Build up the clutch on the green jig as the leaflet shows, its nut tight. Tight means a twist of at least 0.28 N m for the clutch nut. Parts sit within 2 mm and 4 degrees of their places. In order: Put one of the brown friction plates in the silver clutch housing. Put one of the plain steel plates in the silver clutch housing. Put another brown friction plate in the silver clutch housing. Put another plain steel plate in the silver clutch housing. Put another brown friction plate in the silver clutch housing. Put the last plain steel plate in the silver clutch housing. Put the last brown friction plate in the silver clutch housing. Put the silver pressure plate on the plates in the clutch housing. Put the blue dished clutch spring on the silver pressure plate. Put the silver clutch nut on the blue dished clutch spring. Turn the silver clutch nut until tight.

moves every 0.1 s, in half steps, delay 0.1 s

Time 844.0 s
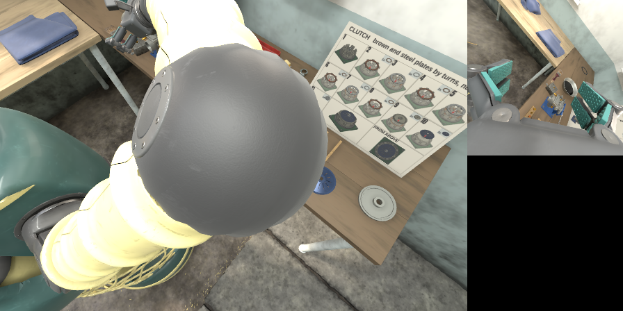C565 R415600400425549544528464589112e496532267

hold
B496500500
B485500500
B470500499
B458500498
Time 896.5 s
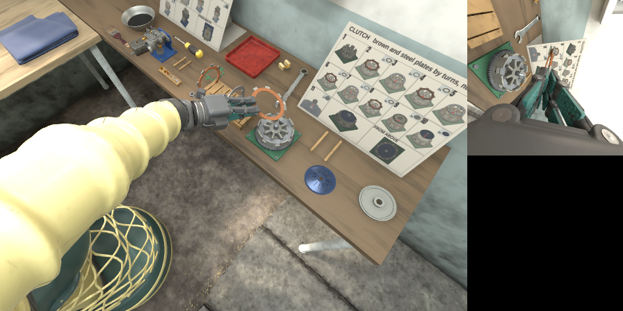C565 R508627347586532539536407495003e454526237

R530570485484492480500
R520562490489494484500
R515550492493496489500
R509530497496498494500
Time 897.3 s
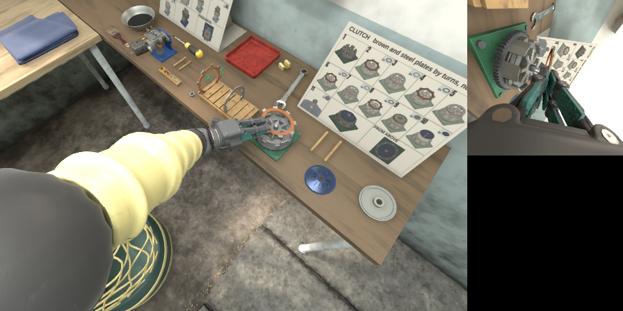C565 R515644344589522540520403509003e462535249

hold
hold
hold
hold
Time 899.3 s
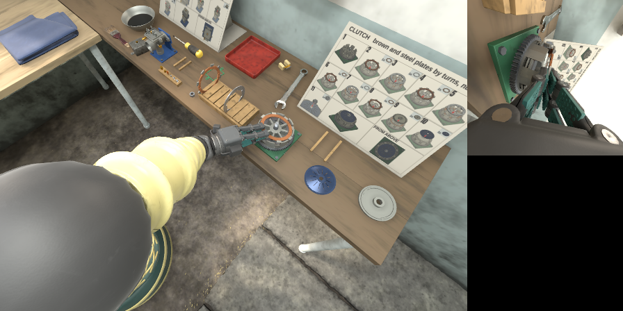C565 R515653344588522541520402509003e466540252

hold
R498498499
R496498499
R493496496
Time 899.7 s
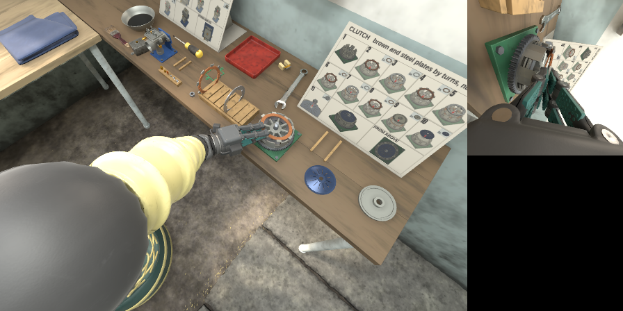C565 R515652344588522541520402509003e466540252

R484492492
R478488491
R474478489
R472470491503502503504
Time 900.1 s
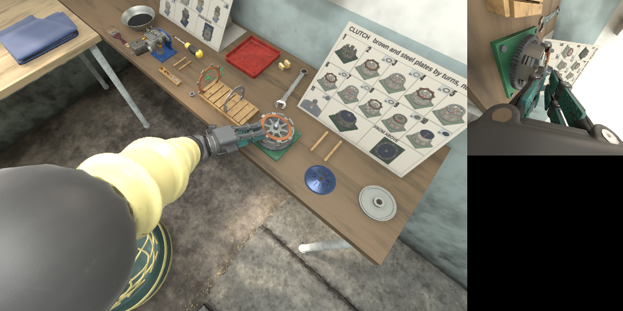C565 R512650342588522541520402509010e465538251

R466468501513506517500
R460474514525510532500e497488457
R459482522531514540500
R460488527533514540500
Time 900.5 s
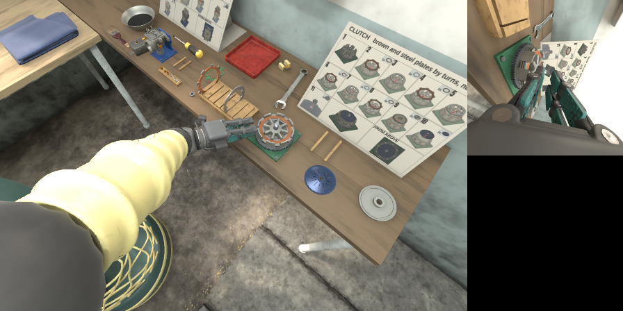C565 R504644343586531540535407495014e462534244

R463492530535514541500
R466496533535514541500
R467496535535512541500
R467496535535512541500
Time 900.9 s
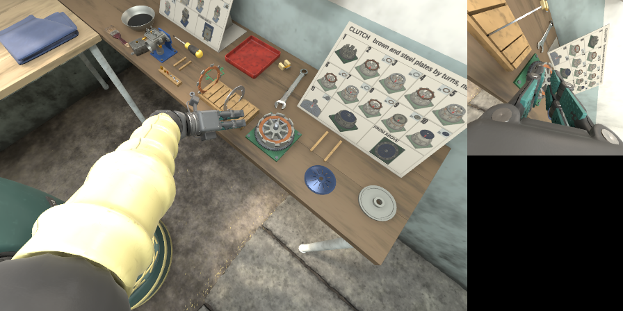C565 R496642350579546541560427467014e467538236

R468500534534514543500
R467500535534514543500
R468498538535512541500
R469500536534512539500
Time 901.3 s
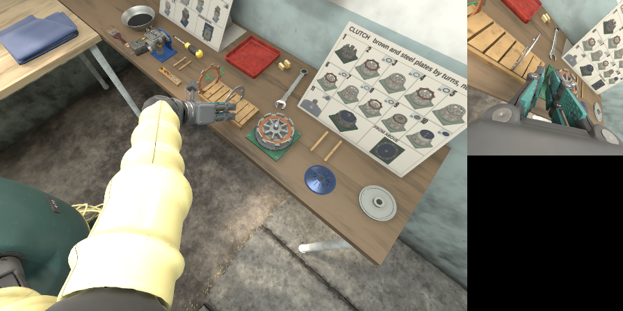C565 R488642357567558547573460445014e474545231

R472500533530512535500
R475500530527510532500
R482500523521506526500
R489500515515504518500
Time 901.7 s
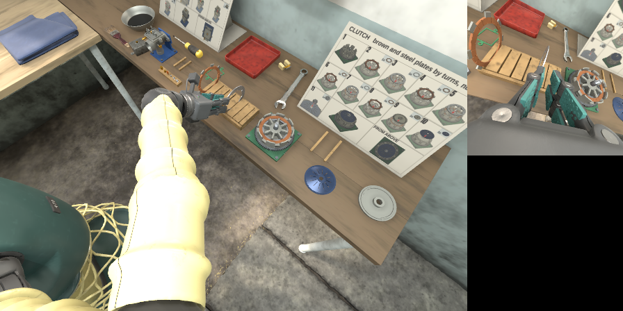C565 R483642364555563555574493433014e481553229

R493500508510502509500
R494500504505500504500
R497500501
R500500500500500500500
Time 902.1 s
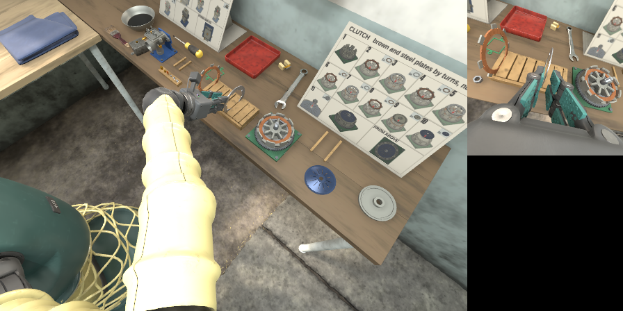C565 R481642366552563558573502432014e483556228

hold
hold
hold
hold
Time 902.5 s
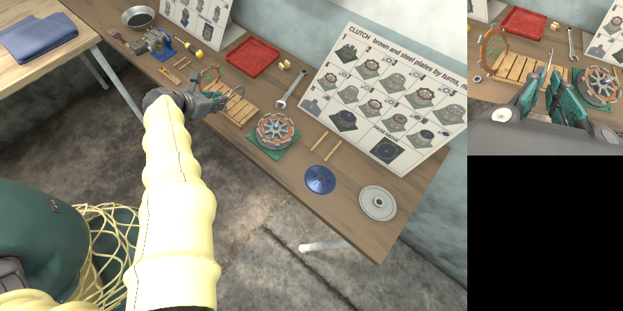C565 R481642366552563558573502432014e483556228

hold
R503504503
R508508507
R514514515
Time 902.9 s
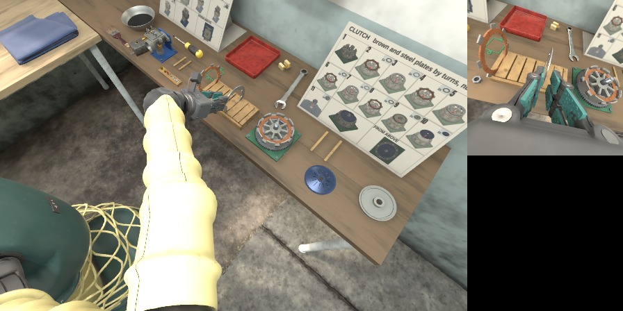C565 R482642366552563558573502432014e483556228

R517520518502500501500
R515520518
R512516515
R507508511
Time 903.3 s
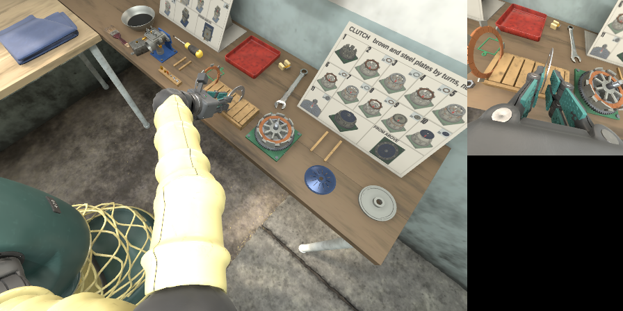C565 R486646370552563558573502432014e485559231

R504502506
hold
hold
R498500499500500500486
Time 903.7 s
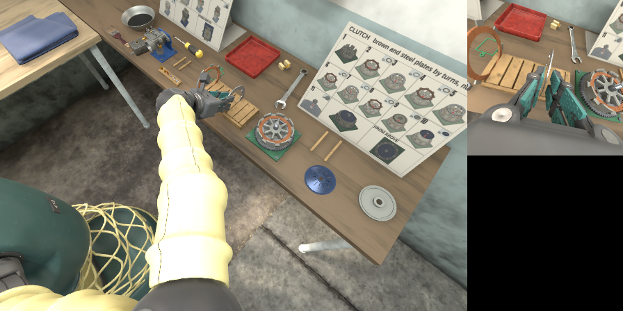C565 R487647371552563558573502432014e485560232

hold
hold
hold
hold
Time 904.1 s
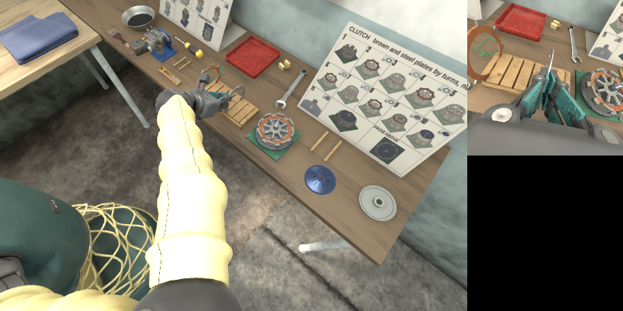C565 R486647370552563558573502432001e485560232

hold
R499492502
R499482502
R498460499499500497500
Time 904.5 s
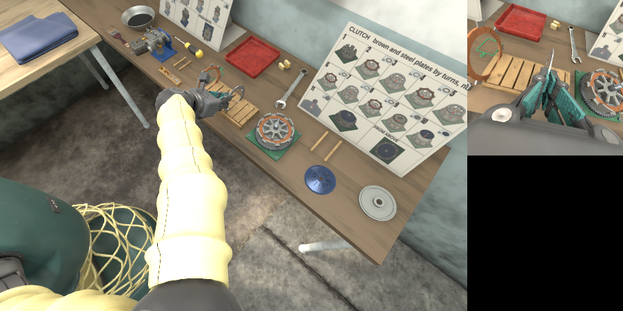C565 R486646371552563558573502432001e485560232

R496440494497498495500
R488426479491492482500
R484422465485486470500
R494436460479480461500
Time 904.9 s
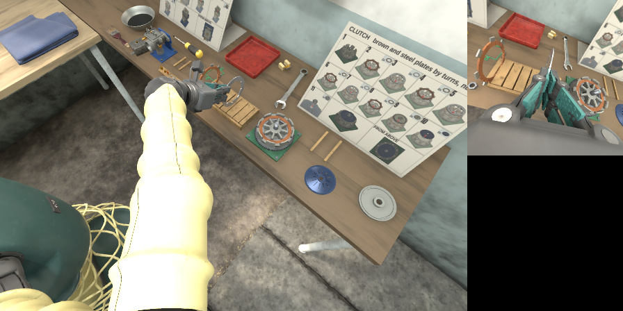C565 R485633367555560557576492435001e481553228

R511460460476478458500
R530484461477480456500
R542498463477480456500
R549506468477478456500
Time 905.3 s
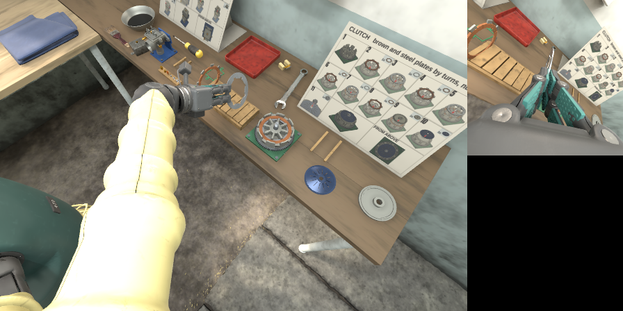C565 R489625359564551557577458452001e474543221

R553510467477478455500
R557514466477478455500
R557514468477478456500
R555516468477478456500
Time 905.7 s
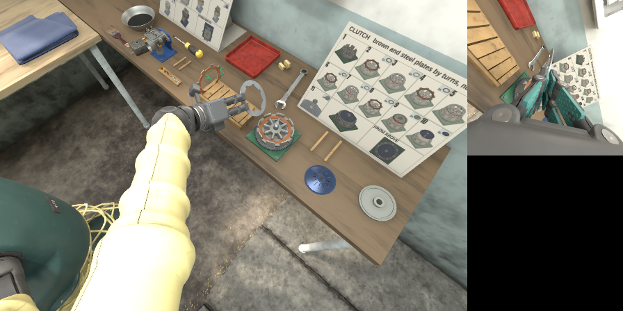C565 R501628352569539561563427475001e473543215

R551518468478478457500
R548524470480480460500
R545530471479482461500
R538540475480482464500
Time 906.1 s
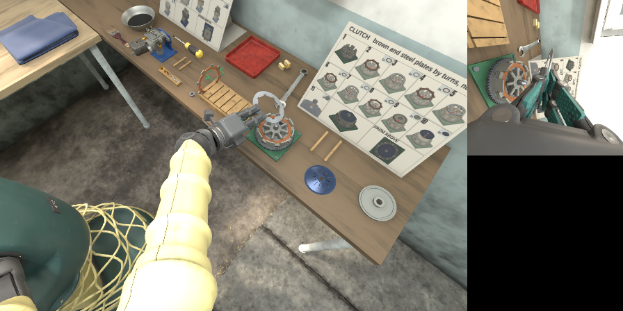C565 R512633345570527566539408497001e475546209

R531546477484484467500
R523546480487488475500
R515542486491490482500e518522504
R506526494494494487500e511512506
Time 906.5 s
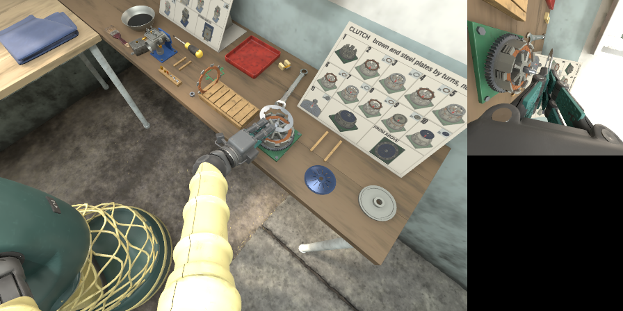C565 R518642340567520571517402512001e480553207

R503512497e505508504
hold
hold
hold
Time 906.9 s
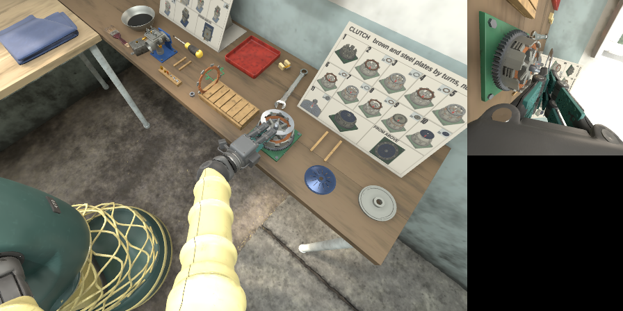C565 R519645339567519572513402514001e481555208

hold
hold
hold
hold
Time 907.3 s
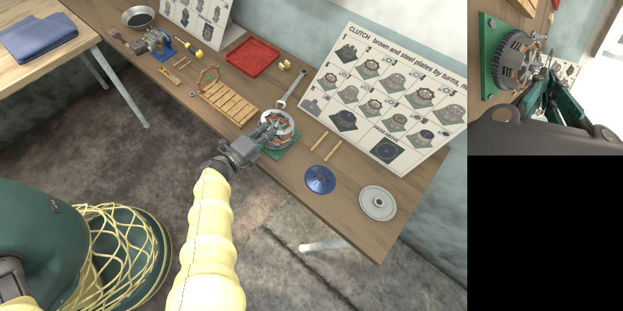C565 R519645339567519572513402514001e481555208

hold
hold
R500508500
R500516500501500498500
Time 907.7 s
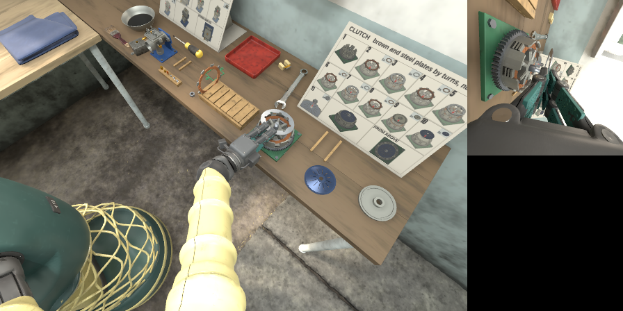C565 R519645339567519572513402514001e481554208

R499522502
R499524502
R500522500
R500518500
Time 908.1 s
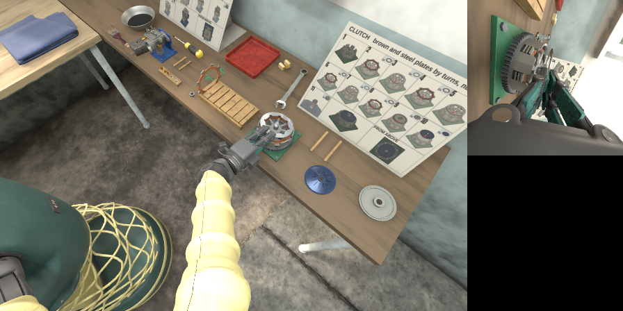C565 R519650339567519572513402514001e484558210

R498512499
R497506501
hold
hold
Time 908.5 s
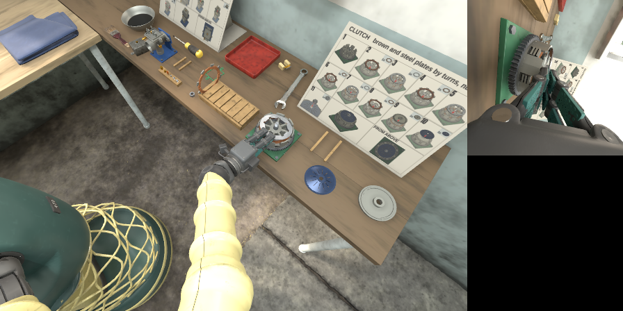C565 R519653339567519572513402514001e485560210

R500498500
hold
R500498500500500500514
R500496500
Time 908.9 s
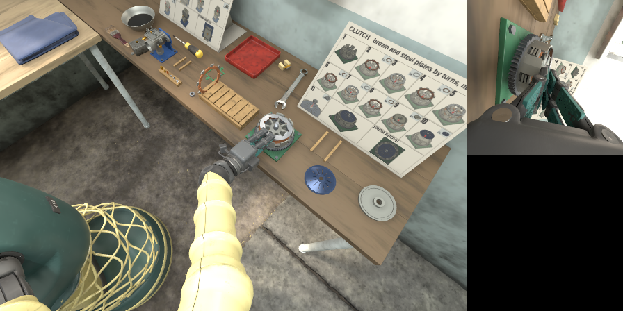C565 R519653339567519572513402514001e485560210

R499494502500500500504
hold
R498498499
R497498497
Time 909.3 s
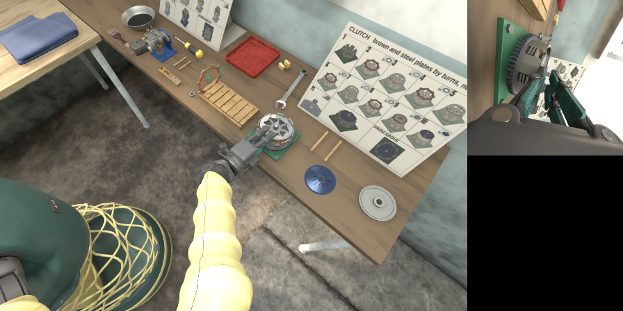C565 R520652340567519572513402514010e485559210

R494496494
R487494489
R482490484
R481480481
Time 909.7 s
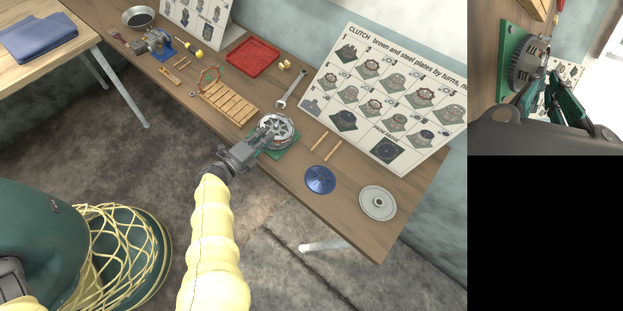C565 R518651338567519572513402514010e484559209

R478468484501502503504
R460464506508508515500
R443462532513518530500
R433468549517522539500
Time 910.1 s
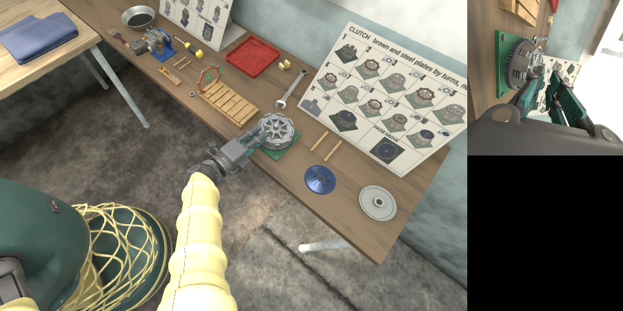C565 R511644337568521570521403509014e481555205

R429472556519524544500
R431480557521526545500
R434486560521524545500
R437490563520524542500
